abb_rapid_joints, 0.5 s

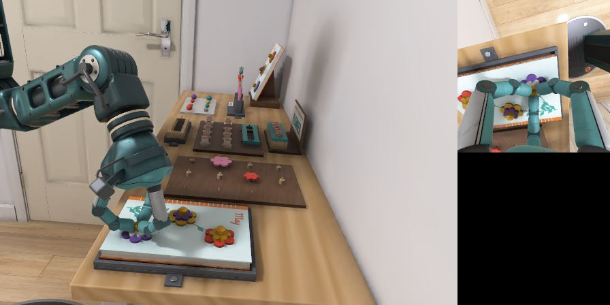R joints 27 -6 123 -15 -80 -159, 348 -166 35, 0 0 -100, -64 77 0, 10, tips 0 -13 134, 12 7 137, -12 7 137. Torso joints 684. Camera 407 -626 371, 14 91 -40, 99 -12 9
MoveAbsJ [26.8,-5.7,123.4,-14.8,-80.4,-159.2], vmax, fine, tool0;
g_MoveTo 10.1;
Set_thumb [0.0,-13.0,134.5];
Set_index [11.8,6.8,136.9];
Set_middle [-11.7,6.7,136.9];
Set_torso [684.1];

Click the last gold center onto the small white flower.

MoveAbsJ [26.8,-5.7,123.3,-14.9,-80.2,-159.1], vmax, fine, tool0;
g_MoveTo 13.7;
Set_thumb [0.0,-15.5,134.2];
Set_index [13.7,7.8,137.0];
Set_middle [-13.5,7.7,137.0];
